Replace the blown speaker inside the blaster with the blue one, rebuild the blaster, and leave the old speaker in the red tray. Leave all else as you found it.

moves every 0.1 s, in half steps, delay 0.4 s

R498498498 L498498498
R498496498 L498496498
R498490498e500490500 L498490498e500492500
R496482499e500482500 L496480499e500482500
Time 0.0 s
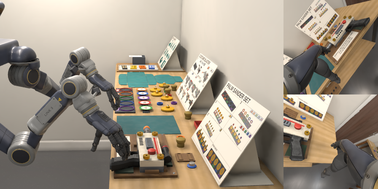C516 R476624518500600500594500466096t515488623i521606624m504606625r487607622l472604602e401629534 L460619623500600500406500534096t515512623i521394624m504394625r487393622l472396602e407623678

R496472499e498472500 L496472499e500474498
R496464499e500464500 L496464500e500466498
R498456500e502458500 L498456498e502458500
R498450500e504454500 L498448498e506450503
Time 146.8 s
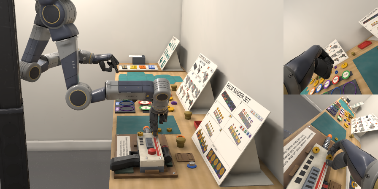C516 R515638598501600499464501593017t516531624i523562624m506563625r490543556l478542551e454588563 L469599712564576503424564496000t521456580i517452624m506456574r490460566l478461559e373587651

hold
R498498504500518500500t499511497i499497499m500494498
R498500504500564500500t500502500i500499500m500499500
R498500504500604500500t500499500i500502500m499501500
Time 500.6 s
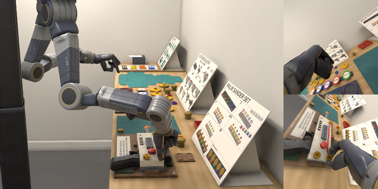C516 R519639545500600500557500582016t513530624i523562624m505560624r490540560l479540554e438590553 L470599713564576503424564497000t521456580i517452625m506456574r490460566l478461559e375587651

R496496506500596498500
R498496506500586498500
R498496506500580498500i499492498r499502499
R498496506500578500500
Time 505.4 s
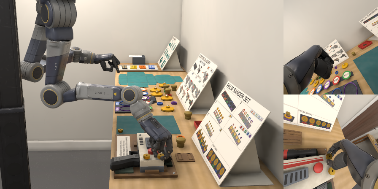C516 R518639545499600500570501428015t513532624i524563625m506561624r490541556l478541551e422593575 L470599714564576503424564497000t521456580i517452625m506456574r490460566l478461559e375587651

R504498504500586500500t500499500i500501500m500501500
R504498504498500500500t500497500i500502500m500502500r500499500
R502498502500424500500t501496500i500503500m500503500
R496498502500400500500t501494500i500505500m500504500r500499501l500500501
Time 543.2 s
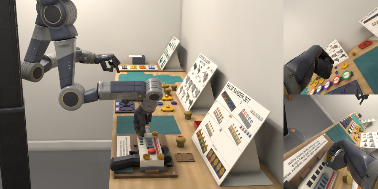C516 R501638599501600501454500589023t515526624i524564625m506563625r490540566l478539559e442592569 L470600714564577503424564496000t521456580i517452625m506456574r490460566l478461559e375587651

R492500500500620502500t505519494i499492498m499494498r500500497
R492500504500618502500l501500498
R492500506500610500500t507517495r500500497l500500498e402474534
R492500506500602500500i498492497l500500498e420472542
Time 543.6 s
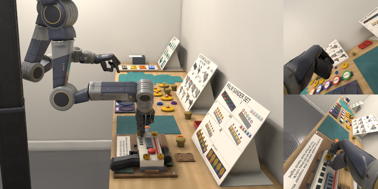C516 R501639598501600500523500597015t511531623i524563624m506559623r490540563l479539557e423593574 L470599713564576503424564497000t521456580i517452625m506456574r490460566l478461559e375587651

R494500506500598500500t508517495m500497499r500500497l500500498e440472548
R494502508500594500500t508515496l500501498
R494502508500592498500i499493498m501498499r500501498l500501498
R496502510500594498500i499492498l500501498e490470588
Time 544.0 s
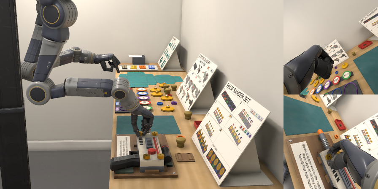C516 R501639597499600500587501549013t511532623i524563625m505558623r490540560l479540554e403589581 L470600714564576503424564497000t521456580i517452625m506456574r490460566l478461559e375587652

R498502510500596500500m500497499e510468604
R500502510500600500500t507514496r499501499l500501499
R500502510500608500500
R502502510500614498500t504507498i499495498m500498499
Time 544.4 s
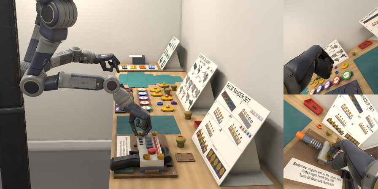C516 R500639597499600500598501480014t512532623i523564625m506558624r491541557l479541552e397583596 L470599714564576503424565497000t521456580i517452625m506456574r490460566l478461559e375587651

R504500508500618498500t500499500i500499500m501500500r501499501l500499500
R506500506498564498500t500498500i500501500m501502500
R506500504500470500500t500496500i500502500m500503500
R500500502502406500500t500496500i500503500m500503500
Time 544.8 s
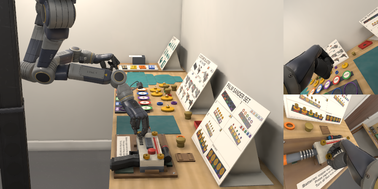C516 R499639598499600500544501410014t512533623i523565625m505559624r490542557l478542551e407576617 L470600714564576503424565496000t521456580i517452625m506456574r490460566l478461559e375587651

R500500502502386500500t501494500i500505500m500507500r500500502l501500501e420532412
R500500502500388500500t502495501i500505500m501508501r499500504l501499503
R502502502500396498500i500505500m501508501r499499504l500499503
R504500500500402500500t502498501m501506501r499500506l500499506
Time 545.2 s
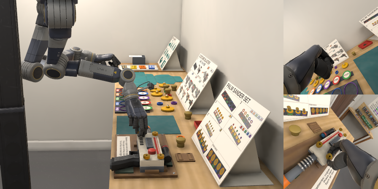C516 R500639598499600500557501418021t512529623i524567625m505563624r491540558l478541551e406576616 L470600714564576503424564496000t521456580i517452625m506456574r490460566l478461559e375587652

R502500500500404502500i500502500m500501501
R500500500502404500500m500499500
R498500500502404500500t501500500i500499500r500500502l500500502e532524442
R500500500502402500500m500499500
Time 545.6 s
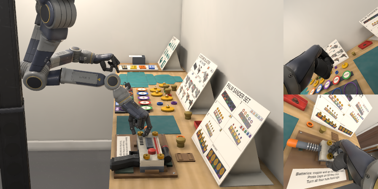C516 R500639598499600499599500484033t514524624i523573625m506571625r490540562l478539555e397583595 L470600714564576503424565496000t521456580i517452625m506456574r490460566l478461559e375587652

R500500502502400502500i501498500
R498500502500392502500i500497500
R498500500500384502500t500504500i500497500m500496500
R498500500502382502500t500505500i500491500m500495500
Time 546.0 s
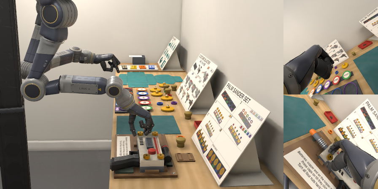C516 R500639598500600499584500554033t515524625i523573625m506571625r490540566l478539559e403589580 L470600714564576503424565496000t521456580i517452625m506456574r490460566l478461559e375587652

R496500498502382502500t500505500i500496500m500495500
R494500498500380502500t500500499i500496500m500495500
R494500498500388502500t500503499i500501500m500499500e604486470
R496500498498430502500t500510498i500497500m500498499r500500498l501500499
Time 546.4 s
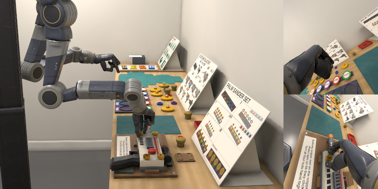C516 R501639599501600500505500600025t515526625i524566625m506567625r490540566l478539559e425593573 L470600714564576503424564496000t521456580i517452625m506456574r490460566l478461559e375587652

R494500496498476502500t501517496i499494499m500496498r500500497l501500497
Rt501520494i499491497m499493497
Rr500500497
Rt502519494i499491497m500494498r500500497l501501498
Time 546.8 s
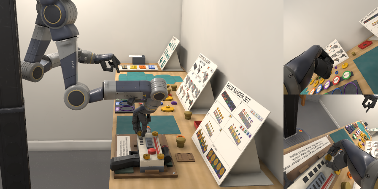C516 R501639598501600500445500583021t515528624i524565625m506564625r490540566l478539559e444591568 L470600714564577503424564496000t521456580i517452625m506456574r490460566l478461559e375587651

R496500502500532502500m500495498l501501498
R496500502500580502500r500500497l500501498
R494498502500610500500l500500498
R494498502500620500500m500496499r500501497l500500498
